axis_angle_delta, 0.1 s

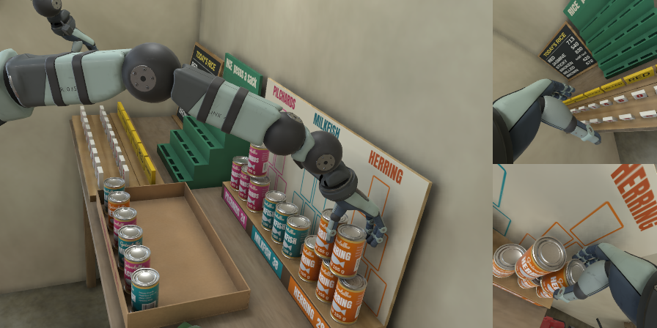R 457 -746 211, 0 0 -100, 77 -64 0, 63, tips 12 1 105, 18 77 105, 3 76 105, -11 76 102. L 538 176 307, 0 0 -100, -100 0 0, 81, tips 13 10 103, 18 -89 104, 3 -89 105, -11 -90 102. Base. Camera -260 -990 669, 75 52 -42, 61 -79 11

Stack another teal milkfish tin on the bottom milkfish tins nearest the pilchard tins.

right position: -0.1 0.1 1.1; gripper: 6.4; thumb: 0.0 -0.1 0.0; index: 0.0 0.0 0.0; middle: 0.0 0.1 0.0; ring: 0.1 0.1 0.0
left position: 0.0 0.0 0.0; rotation: -0.96 0.27 0.05 0.1
base: 0.0 0.0 0.0
